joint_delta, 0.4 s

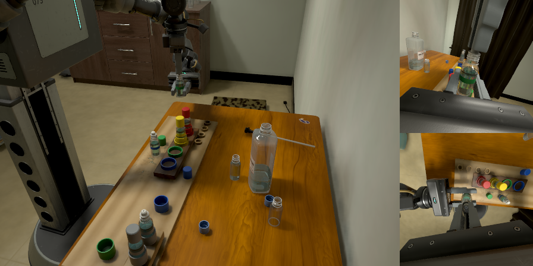R joints 117 -21 -111 81 -63 29 -7, 438 134 230, 0 0 -100, 38 -92 0, 11. L joints 53 56 -97 111 12 27 -126, 442 115 158, 17 -98 0, -98 -17 1, 29. Torso joints 705. Base. Camera 794 -728 590, -26 79 -55, 95 31 -2

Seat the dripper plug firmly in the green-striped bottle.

R490497494499503491500496 L502501500502498498500490 B500500500
